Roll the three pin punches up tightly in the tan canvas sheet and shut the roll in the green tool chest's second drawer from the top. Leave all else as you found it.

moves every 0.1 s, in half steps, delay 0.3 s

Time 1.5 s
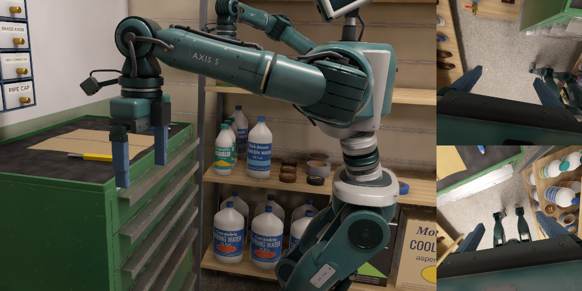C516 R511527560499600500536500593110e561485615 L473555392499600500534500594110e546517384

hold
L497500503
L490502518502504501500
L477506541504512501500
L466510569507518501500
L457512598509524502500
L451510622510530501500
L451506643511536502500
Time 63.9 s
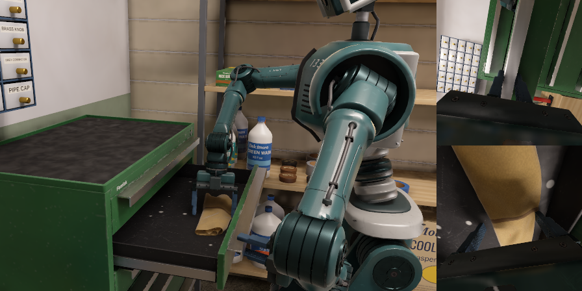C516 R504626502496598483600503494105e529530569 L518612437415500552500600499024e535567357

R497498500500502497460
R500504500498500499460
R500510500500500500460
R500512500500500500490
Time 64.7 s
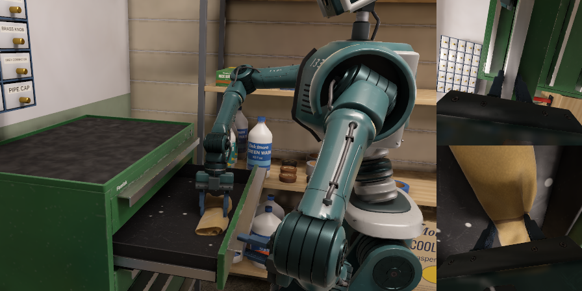C516 R504626502499598482600499491057e528531569 L518612437415500552500600499024e535567357

R499514502500500503490
R499514502500500503490
hold
hold
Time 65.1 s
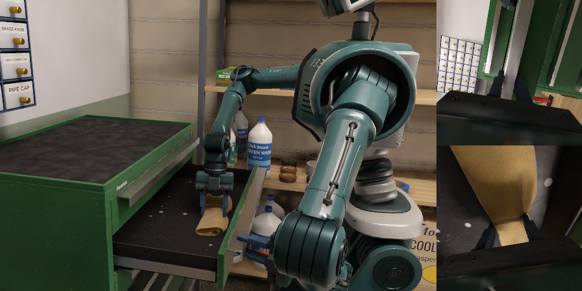C516 R504626502499598482600499491054e528531569 L518612437415500552500600499024e535567357

R496498502
R495484503
R493470502
R492460501500502500500
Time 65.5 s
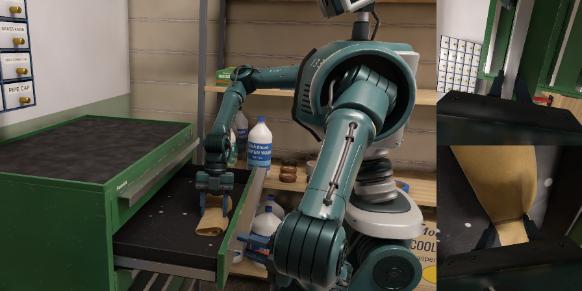C516 R504626502499598483600500491054e529531569 L518612437415500552500600499024e535567357

R497458500500504497500
R506470500
R517492496500502494500
R525512493499500492500
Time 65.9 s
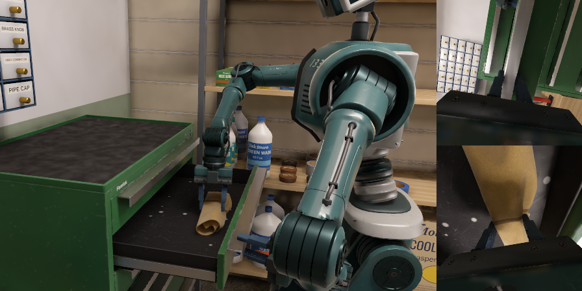C516 R503620503499598483599499489054e529527571 L518612437415500552500600499024e535567357

R524522494498500490500
R520522496498500493500
R518520497498500493500
R517518496500500494500
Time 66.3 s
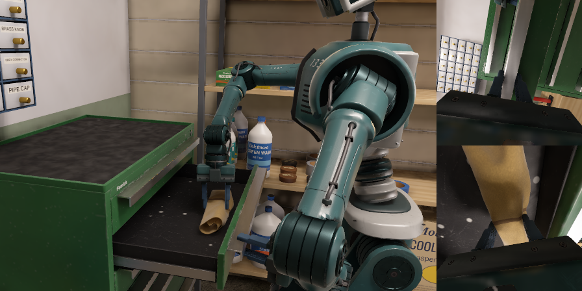C516 R507621502504598482599494489053e529529570 L518612437415500552500600499024e535567357

R510510498
R504502498500500497500
R500498500e497496497
Re497496497
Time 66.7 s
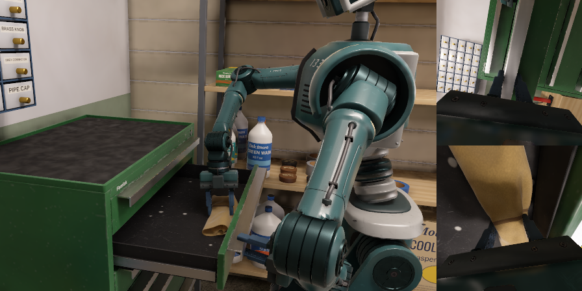C516 R510625501507598482599490489053e529531570 L518612437415500552500600499024e535567357

hold
hold
R496486502500502503500
R489468504502504507500
